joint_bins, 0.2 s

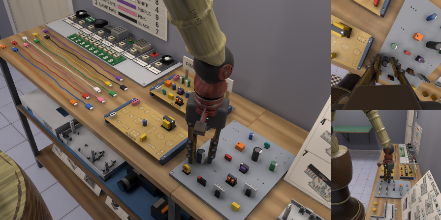R joints 21 29 36 88 0 28 -45, 551 -199 25, -1 1 -100, 40 -91 -1, 32. Torso joints 261. Camera 45 -475 668, 60 46 -65, 62 -78 1

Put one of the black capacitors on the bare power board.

128 128 128 128 128 128 128 26 128
